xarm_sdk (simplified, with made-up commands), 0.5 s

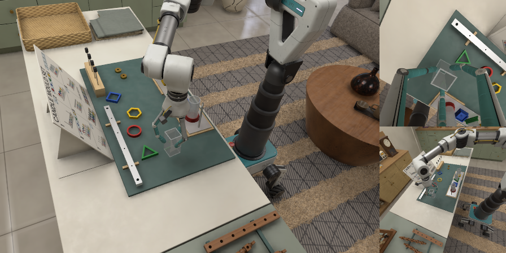R 591 165 905, 1 1 -100, 12 -99 -1, 42, tips 0 -24 198, 24 13 199, -27 14 199. Base. Camera 893 729 1664, -37 -58 -73, -89 44 10
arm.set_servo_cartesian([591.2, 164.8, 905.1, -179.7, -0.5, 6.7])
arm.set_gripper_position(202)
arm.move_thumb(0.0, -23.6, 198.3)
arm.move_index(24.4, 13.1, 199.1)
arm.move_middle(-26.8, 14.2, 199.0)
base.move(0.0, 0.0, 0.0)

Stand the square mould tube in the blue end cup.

arm.set_servo_cartesian([517.6, 58.2, 967.7, -180.1, -0.4, 40.5])
arm.set_gripper_position(132)
arm.move_thumb(0.0, -11.7, 194.6)
arm.move_index(-0.3, 4.2, 192.3)
arm.move_middle(-1.8, 5.2, 192.0)
